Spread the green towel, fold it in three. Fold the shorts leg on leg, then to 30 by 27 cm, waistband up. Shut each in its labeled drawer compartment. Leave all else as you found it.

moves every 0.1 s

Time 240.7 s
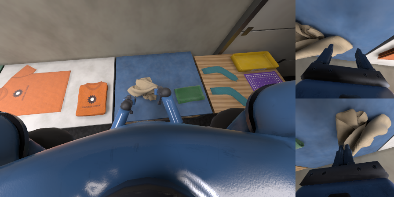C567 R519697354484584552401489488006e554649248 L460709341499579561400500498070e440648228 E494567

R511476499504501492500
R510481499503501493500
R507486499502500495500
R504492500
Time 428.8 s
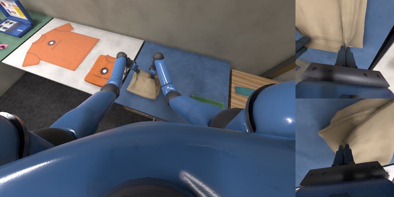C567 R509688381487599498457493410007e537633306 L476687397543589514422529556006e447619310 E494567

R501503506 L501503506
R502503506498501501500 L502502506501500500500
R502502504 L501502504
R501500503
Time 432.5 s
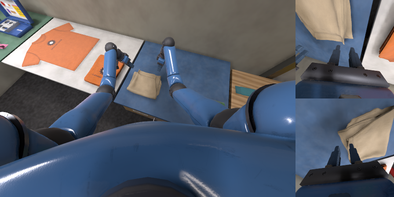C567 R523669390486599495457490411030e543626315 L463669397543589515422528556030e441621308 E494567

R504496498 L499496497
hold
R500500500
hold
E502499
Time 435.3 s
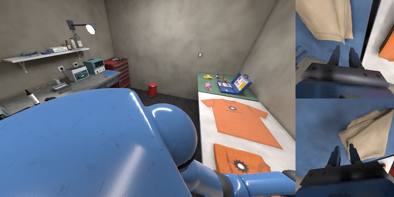C535 R652677201495599514411489544030e577637183 L659678263515589457557528577030e571632285 E585535

E423521
E393528
E369535
E352539
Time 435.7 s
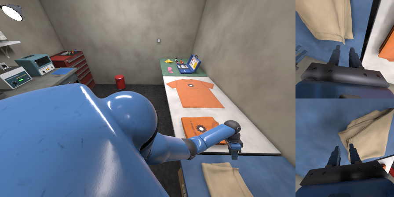C540 R652676254491599512401489512030e588635213 L639676315528589464529528592030e548630307 E565540

E345542
E346541
E356539
E374534
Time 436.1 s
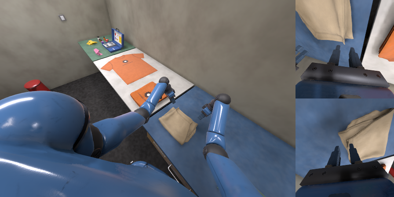C551 R593672355485599502420489441030e575631280 L542672390545589493458528586030e481626322 E522551

E399527
E431518
hold
hold
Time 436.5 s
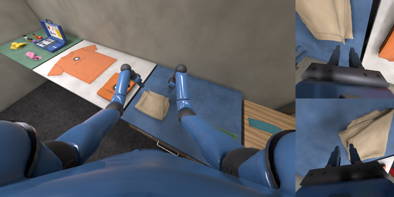C557 R543670382486599497446489417030e553629306 L483670396545589510430528566030e450625311 E501557

hold
hold
hold
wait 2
B499501499
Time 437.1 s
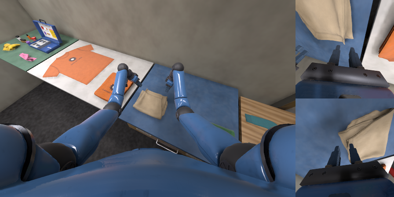C557 R541670383486599497447489416030e551629307 L480670396545589510429528564030e449625310 E500557

B495503497
B488506493
L499498498 B480510489
B472514485
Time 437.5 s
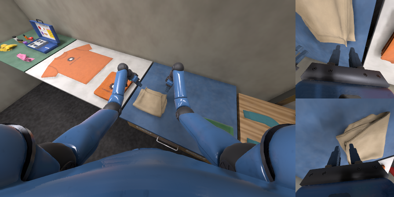C557 R541670382485599496447489416030e551629305 L480670395545589510429528564030e449624309 E500557

B466518481
B461521477
B456524474
B452526472
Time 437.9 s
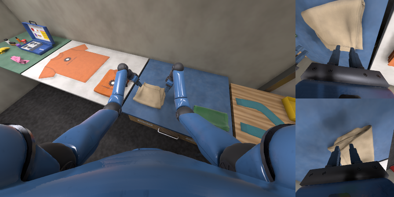C557 R541670383486599496447489416030e552629310 L480670396545589510429528564030e449625312 E500557

B448528470
B445530468
B443531466
B442532466
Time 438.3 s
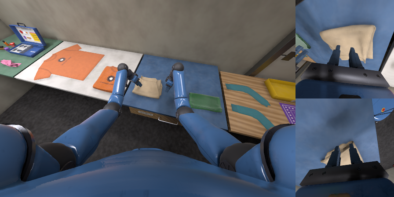C557 R541670383485599496447489416030e551629307 L480670396545589510429528564030e449625310 E500557

B442532466
B442532466
B444531467
B446530469
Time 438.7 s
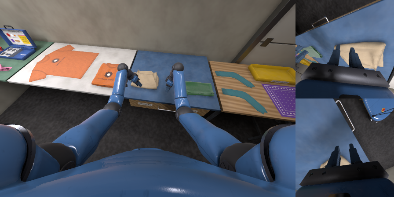C557 R541670383486599497447489416030e551629307 L480670396545589510429528564030e449625311 E500557

B449527470
B453525472
B458522475
B463520479
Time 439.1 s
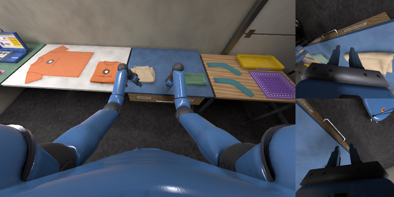C557 R541669383486599497447490416030e552629310 L480669396545589511429528564030e449625313 E500557

B469516482
B476513486
B482509490
B489505494
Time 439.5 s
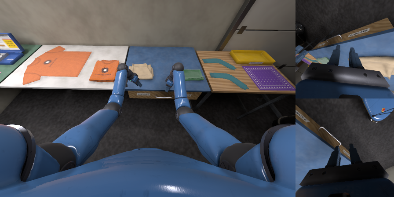C557 R541669383486599497447490416030e552629308 L480670396545589511429528564030e450625312 E500557

hold
hold
hold
hold
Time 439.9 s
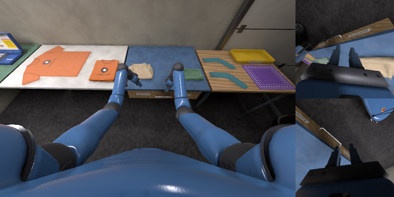C557 R541670382486599496447489416030e551629306 L480670396545589510429528564030e449625310 E500557

hold
hold
hold
hold
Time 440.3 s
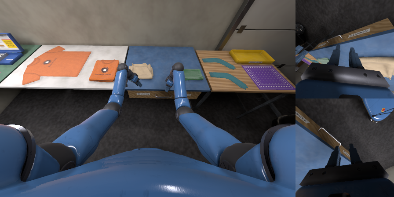C557 R541670383486599497447489416030e552629307 L480670396545589511429528564030e449625311 E500557

hold
R501501501503499499506 L497496499501499500520
R501502500506498498500 L493491497502498500500
R501502500509496496500 L489485495504496501500
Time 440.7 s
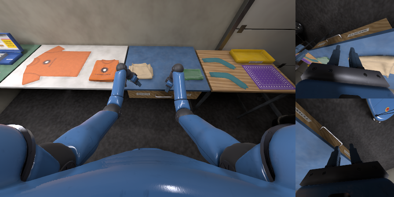C557 R541670383487599501448494415031e551631304 L478668395544589512428527564030e448626308 E500557

R501502501512495495500 L486481493505495501500
R501503501513495495500 L485480492505496501500
R502504501513495495500 L485480493504496501500
R503504502513495495500 L485481495504495501500
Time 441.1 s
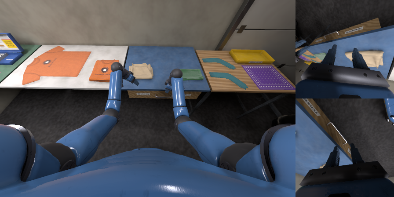C557 R542672384494598519456514412036e550637296 L472659393542588522423521560050e446631303 E500557

R502504502512495495500 L485481495505495501500
R501504501512495495500 L485480494505495501500
R501503501513495495500 L485480493504495501500
R501503501513495495500 L486480493505496501500
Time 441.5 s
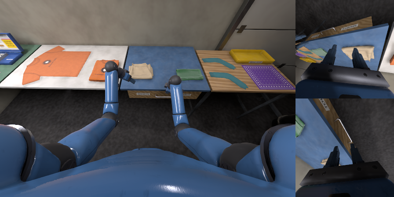C557 R542674384499592539466537414036e550643286 L464649390537587533418515555050e444634299 E500557

R502503501513495495500 L485481493505495501500
R502503501513495495500 L485481494504495501500
R501502502513495495500 L485481494504495501500
R500502501513495495500 L485480494505495501500
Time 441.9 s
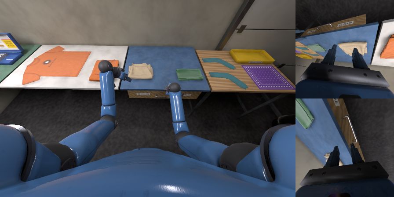C557 R543675385502582557476556421036e550647276 L458641387533584542413510549050e442636296 E500557

R501503501513495495500 L485480494505496501500
R501502501513495495500 L485480494505496500500
R501502500512495495500 L485480494505495500500
R501502500512495495500 L485480494504495501500
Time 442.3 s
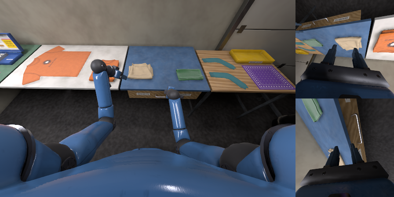C557 R543676386503569572487572431036e551650266 L451632384529581551410505543050e440637295 E500557

R501502501513495495500 L485480494504495501500
R501502501513495495500 L485480494505495501500
R501501500513495495500 L485481493505495501500
R500501499510496497500 L488485494504497501500
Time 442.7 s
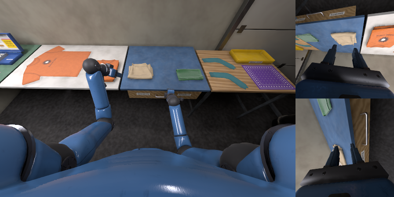C557 R544677386502554584497584446036e552651258 L444623381524577559407501536050e438638294 E500557

R500501499507497498500 L491489496502498501500
hold
R500500501501500499500 L499498500501499500500
hold
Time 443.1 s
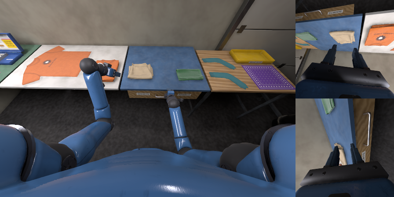C557 R544677386501550587500587450036e552652255 L442621380522576560406500535050e437637294 E500557

L500500500500500500500
L500500500
hold
hold
R501500501
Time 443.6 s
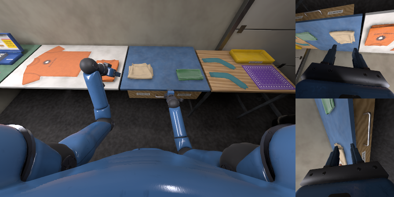C557 R544677386501550586500587450036e552652256 L442621380522577560406500535050e437637294 E500557

hold
R500500500
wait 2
R500501500 L500501500
R500506500e500506499 L500506500e500506500
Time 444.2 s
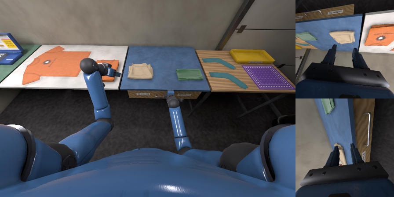C557 R544677386501550587500587450036e552651256 L442621381522577560406500535050e437637294 E500557

R500512500e500513499 L500512500e500513501
R500517500e500519499 L500517500e500518501
R500521500e500520499 L500522500e500521499
R500525500e500520499 L500525500e500523497
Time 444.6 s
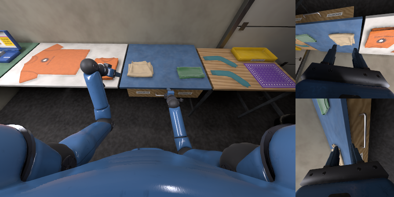C557 R544678386501550586500587450036e552652256 L442622380522577560406500535050e437638294 E500557

R500524500e500520499 L500523499e500522497
R500521499e500520499 L500520499e500520499
R500519499e500520499 L500519500e500520500
R500520500e500520500 L500520500e500520500
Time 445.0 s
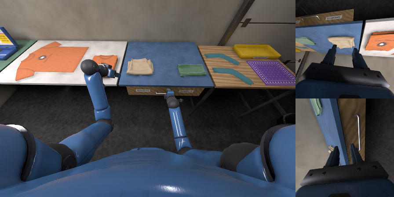C557 R544679386501550587500587450036e552652256 L442623380522577560406500535050e438638293 E500557

R500519500e500520500 L500518500e500519501
R500518500e500520500 L500518500e500519501
R500518500e500520500 L500519500e500519501
R500520500e500520500 L500520500e500520500
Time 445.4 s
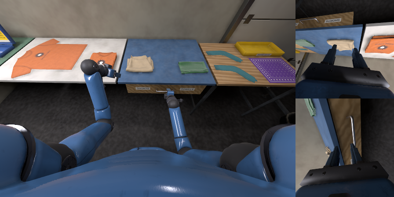C557 R544679386501550587500587450036e552650256 L442623380522577560406500535050e438637293 E500557

R500520500e500520500 L500520500e500520500
R500519500e500520500 L500519500e500520501
R500519500e500520499 L500519499e500520500
R500518500e500520500 L500518499e500519501
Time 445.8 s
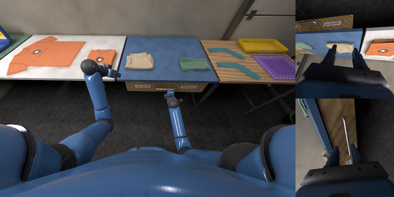C557 R544679386501550587500587450036e552650256 L442623380522577560406500535050e438637293 E500557

R500514499e500520500 L500514500e499517504
R500507500e500514500 L500507500e499511505
hold
hold
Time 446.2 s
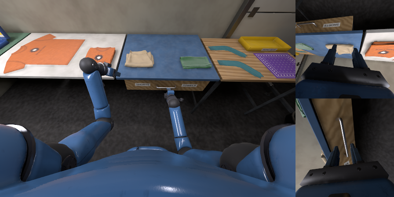C557 R544677386501550587500587450036e552652256 L442621380522577560406500535050e437637295 E500557

hold
hold
hold
R500502503500500500495
